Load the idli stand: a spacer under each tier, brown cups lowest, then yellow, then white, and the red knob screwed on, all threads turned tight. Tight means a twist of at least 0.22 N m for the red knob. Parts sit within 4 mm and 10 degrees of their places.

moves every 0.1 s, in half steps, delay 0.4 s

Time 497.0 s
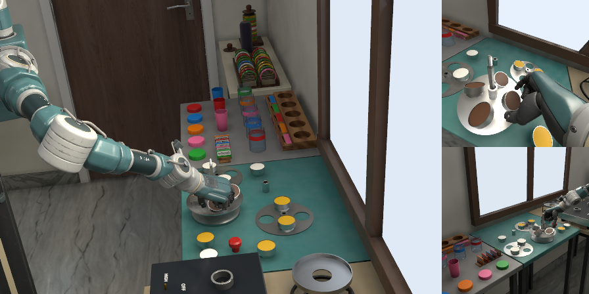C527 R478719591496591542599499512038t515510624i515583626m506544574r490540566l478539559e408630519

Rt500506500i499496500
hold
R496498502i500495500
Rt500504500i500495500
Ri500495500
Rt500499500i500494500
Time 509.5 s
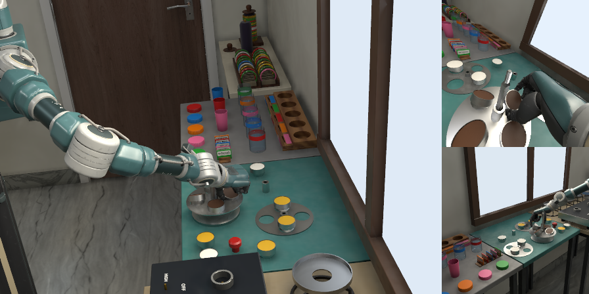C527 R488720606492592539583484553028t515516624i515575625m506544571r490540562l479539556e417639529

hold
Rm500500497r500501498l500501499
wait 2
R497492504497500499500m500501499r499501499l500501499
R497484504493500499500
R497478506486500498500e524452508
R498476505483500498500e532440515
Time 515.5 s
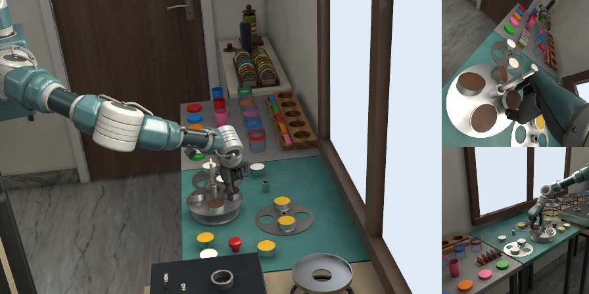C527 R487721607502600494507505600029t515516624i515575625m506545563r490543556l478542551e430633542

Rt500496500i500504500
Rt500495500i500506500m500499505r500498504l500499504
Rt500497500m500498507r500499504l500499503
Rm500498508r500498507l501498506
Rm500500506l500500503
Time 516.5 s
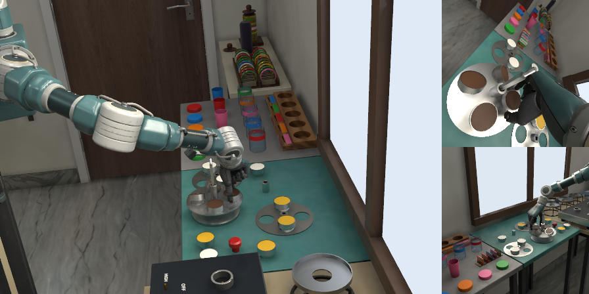C527 R487721606502600494507506600038t515510624i515583625m506542571r490540563l478540556e430633542

Rr500500501
hold
R495494503502500499500l500499501
R491480505507498501500
R488466511509492504500
R484458522507478514500
R481460533501462524500
R478464539497452533500
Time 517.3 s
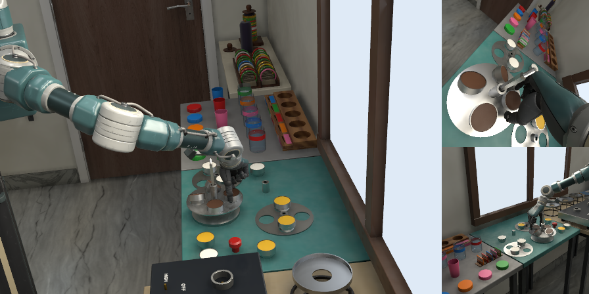C527 R487720607502600495507505600039t515510624i515583625m506543574r490540566l479539560e430633542

R475470543494450535500e547504597
R472474542492454531500e544502601
R472482537491460525500
R475494526491470518500
R482502516493480513500
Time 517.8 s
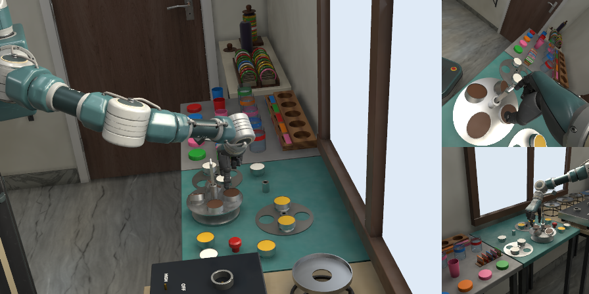C527 R482711613485599496480500598039t515510624i515583625m506543574r490540566l478539560e434633548

R487504509
R492502506499496503500
hold
hold
hold
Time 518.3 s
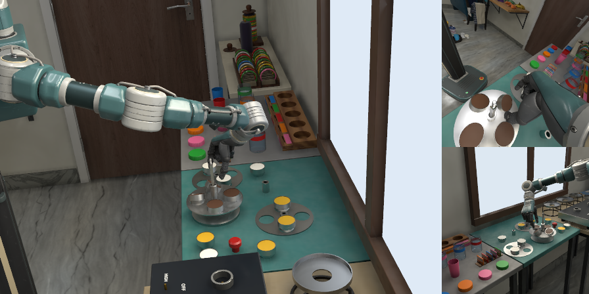C527 R477709619470594484454500589039t515510624i515583625m506543574r490540566l478539560e441634568

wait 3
R496504500
R496508500
R495512498
R496510500
R496510500
R496510500
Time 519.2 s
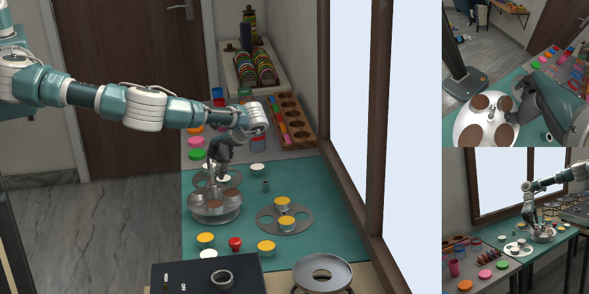C527 R477710620470594484453500588039t515510624i515583625m506543574r490540566l478539560e441635569

R495512498
R495512498
R496510500
R496510500
R494510501
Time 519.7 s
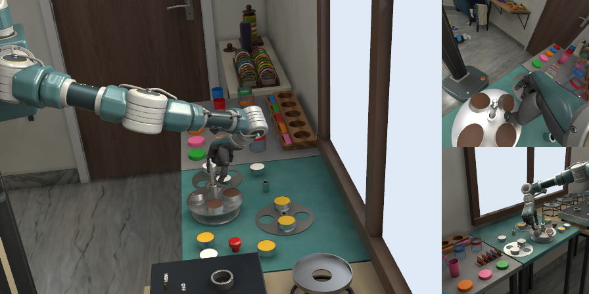C527 R476713619470594484453500588039t515510624i515583625m506543574r490540566l478539560e441637570

R493510499
R494510501
R495510498
R496510500
R495510498
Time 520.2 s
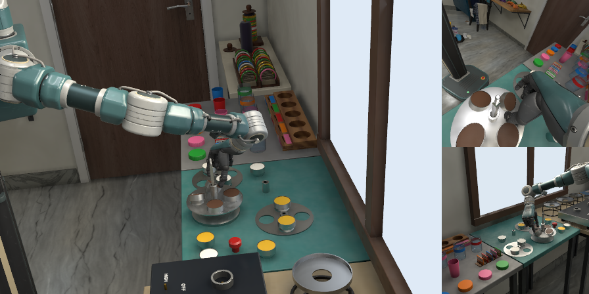C527 R476716619470594484453500588039t515510624i515583625m506543574r490540566l478539560e440639571

R494510501
R496510500
hold
hold
R496498500t500501500i501499500
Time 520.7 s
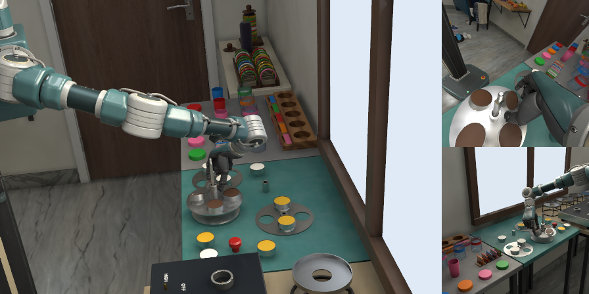C527 R475719619470594484453500588039t515510624i515583625m506543574r490540566l478539560e440640571

Rt500505500i501495500
Ri500495500
Rt500505500i500495500
Rt500504500i500495500
Rt500504500i500495500
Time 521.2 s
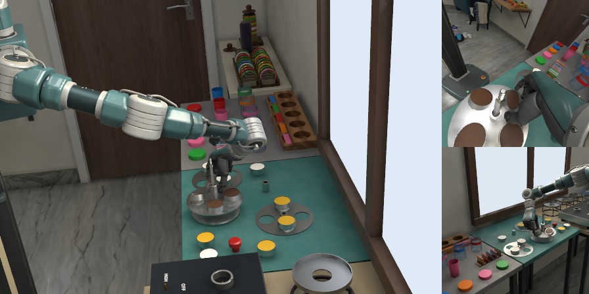C527 R475721619470594484453500588039t515510624i515583625m506543574r490540566l478539560e440641572

Rt500499500i500495500
Rt500502500i500497500
Rt500507500i501493499m500500498r500500498l501501498
Rt500513499i501489498m500500497r500500497
Rm500500497l501501497
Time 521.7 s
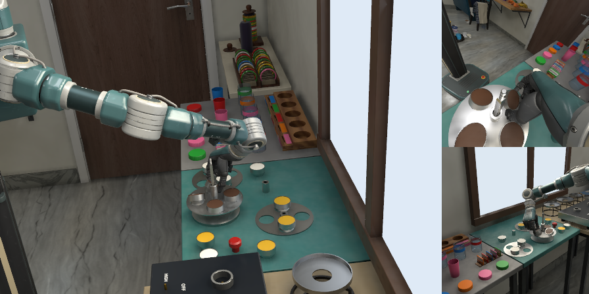C527 R475721619470594484453500588029t515515624i515576626m506543574r490540566l478539560e440641571

Rt501513498i501487498m500500497r500500497
Rt501513498m500500497r500500497l501500498
Rm500500497r500500497l500500498
Rm500500497r500500497l500500498
hold
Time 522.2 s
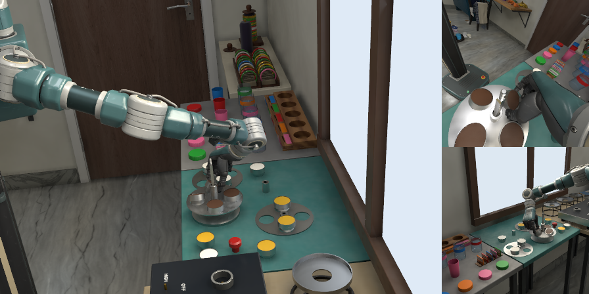C527 R475721619470594484453500588028t515516625i515575625m506544571r490540563l479540557e440641571

Rm500500497r500501497l500501498
hold
Rm500500497r500501498l500501498
hold
R496496502m500501498r500501498l500501498
R496490502
R497484499502500499500
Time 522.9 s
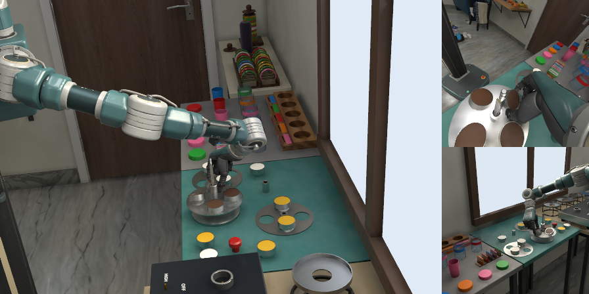C527 R475721619470594484453500588027t515517624i515575626m506544565r490541558l478541553e440641571

R496480500504500495500
R496480500506500490500e499480471
R494482501509500482500
R490486503511500478500
R489488508514500475500
R490488515515500472500
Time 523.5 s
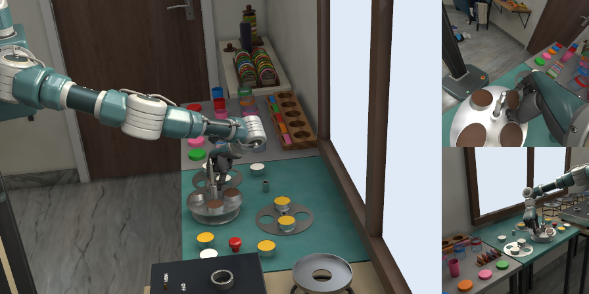C527 R475718619471595485453499588028t515517624i515575626m506545563r490542556l478542551e440640569

R490488519515500469500
R487490523517500468500
R485494524517500468500
R487498523515504469500e482492462
R491498521512512471500
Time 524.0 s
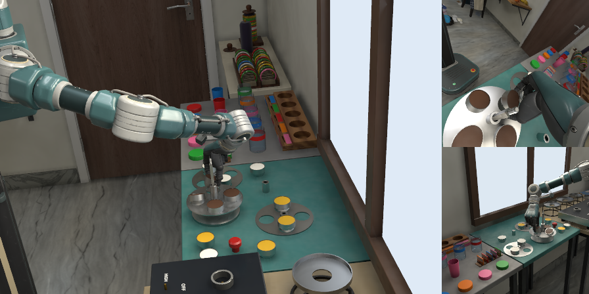C527 R474715620490599495453500588028t515517624i515575626m506545563r490542556l478542551e437635556

R490498516511522474500
R490498512509530477500
R491498505507534483500
R496498505503538489500
R497498504501542497500
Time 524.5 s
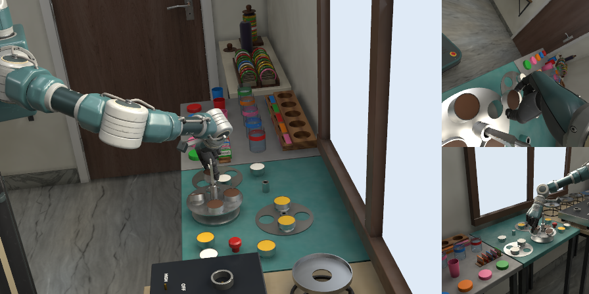C527 R473714626516598507456501590028t515517624i515575626m506545563r490542556l478542551e432633545

R496498505500544500500
R496498505500546500500e495504494
R494500505500548500500
R496500505500552500500
R498498505500552500500
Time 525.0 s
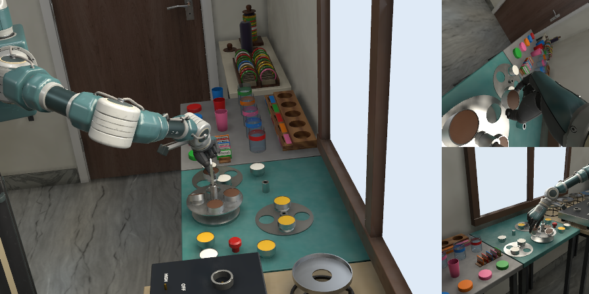C527 R473714627530595504485501599028t515517624i515575626m506545563r490542556l478542551e429629540

R500498504500554500500
R501498502500554500500
R501498497501556497500
R500500491499554498500
R500502487500554500500
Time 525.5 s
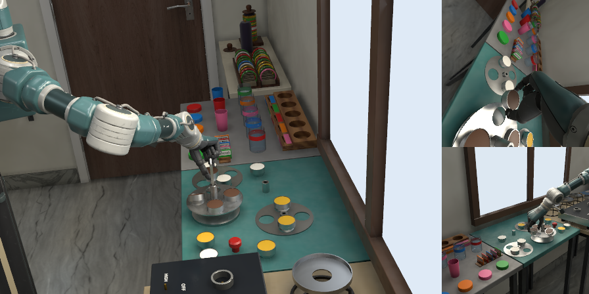C527 R472714628529595491526501597028t515517624i515575626m506545563r490542556l478542551e427633538

R502502486500552500500e505518518
R502502483500552500500e508514519
R502500483499550498500
R501500484499548498500
R500500487498544501500
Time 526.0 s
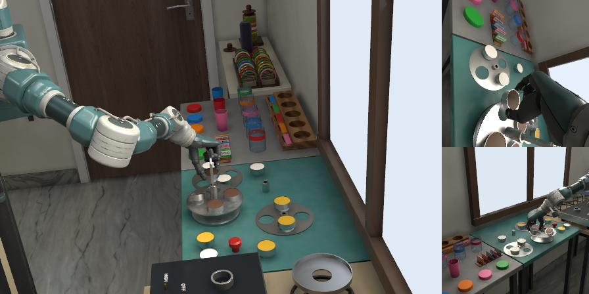C527 R473714626521595479567501575028t515517624i515575626m506545563r490542556l478542551e427642541

R501500488498540501500
R503500492498538501500
R500500496500534500500
R499498498500530500500
R497498499499524498500
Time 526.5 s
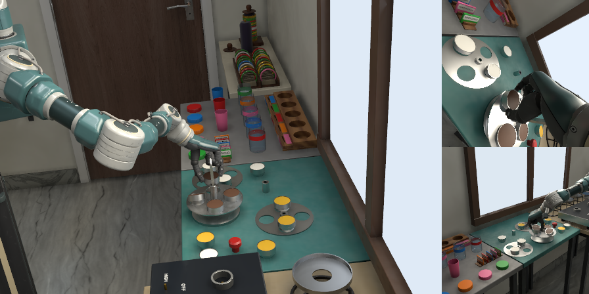C527 R473714621511595472592501540028t515517624i515575626m506545563r490542556l478542551e428646546

R497498499499514498500
hold
R498500501498502501500
R498500501
R499498503500500500500
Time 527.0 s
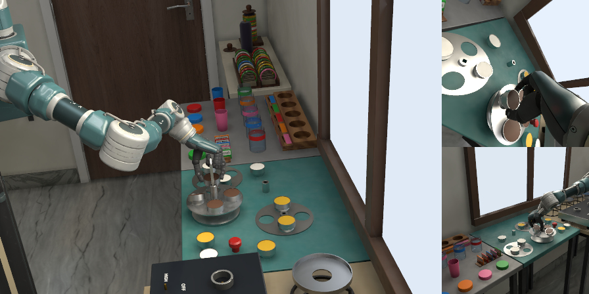C527 R474715619502595470599502513028t515517624i515575626m506545563r490542556l478542551e430649551

hold
hold
hold
R497500499
R498502496
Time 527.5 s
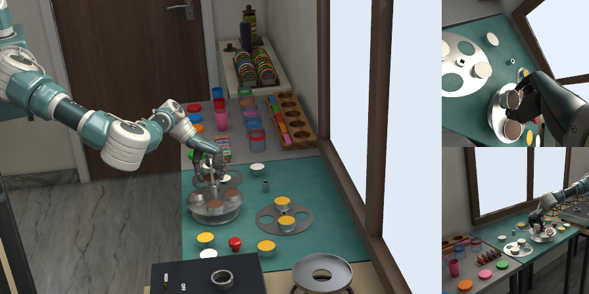C527 R474715619501595469599502510028t515517624i515575626m506545563r490542556l478542551e430650552

R499504494
R499506494
R499508494
R498508496e502494499
R499508498e503494501
R498508501e502500504
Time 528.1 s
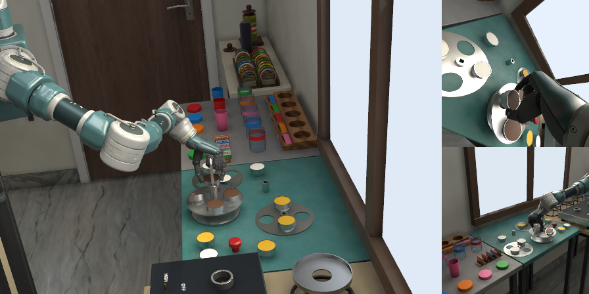C527 R474715619502595470599502511028t515517624i515575626m506545563r490542556l478542551e430650551

R496510502
R496510502
R498510501
R498510501
R498508501t500508499i501492499r500501500
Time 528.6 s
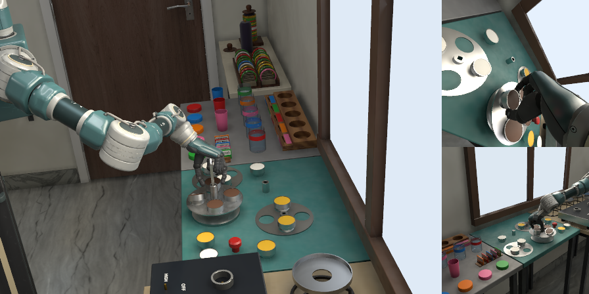C527 R474718617502595470599502510028t515517624i515575626m506545563r490542556l478542551e430649551

Rt500502500i500498500r500501500
Rt500499500i500501500r500499500
Rt500499500i500501500r500499500
Rt500498500i500502500
Rt500498500i500502500
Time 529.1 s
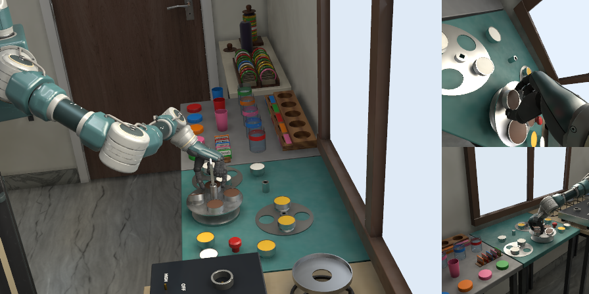C527 R474720618502595470599502510028t515516624i515575626m506545563r490542556l478542551e429651552

Rt500494500i500507500m500499503r500499502l500499501
Rt500495500m500499506r500499504l501497503
Rt500497500m500500507r500499507l500499504
Rm500500506l500499503
Rm500500505r500499503l500501504
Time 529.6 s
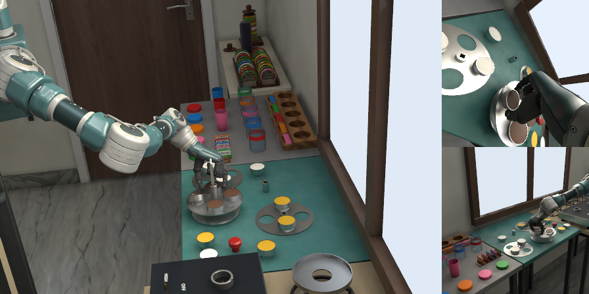C527 R474721618502595470599502511032t515514625i515578626m506545563r490542556l478542551e429651552

Rm500500504r500500502l501499504
Rr500500502l501499504
hold
Rr499500502
hold
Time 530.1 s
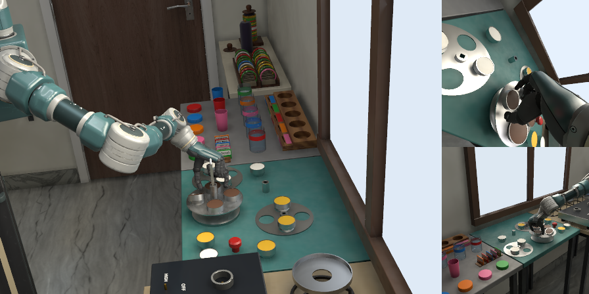C527 R474721618502595470599502511039t515509625i515584626m506544572r491540563l478540555e429651552

hold
R491482505499500498500
R481464512501502497500
R462452522510512497500
R443452530520524499500
R427458534529534499500
R421466535535540498500
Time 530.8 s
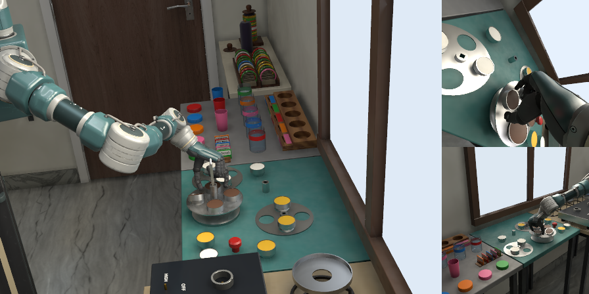C527 R474720618502595470599501511039t515509625i515584626m506544574r490540566l479539559e429651552

R418474529537540497500e486524498
R421478521536538495500e482524496
R433484506529532494500e480520488
R449492488521526493500e477516478
R480498463517522493500e474498455
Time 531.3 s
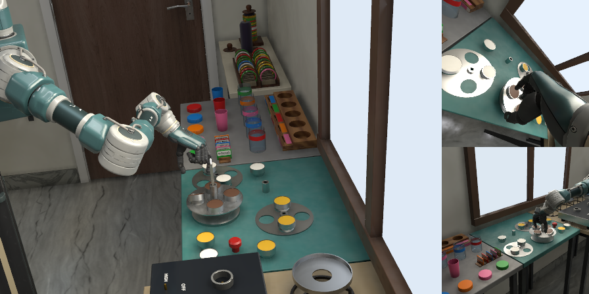C527 R460709625500599487599499489039t515509625i515584626m506544574r490540566l479539559e428653552

R506502443517520493500e467480434
R531504430512514496500
R542506426
R552508427
R553508434
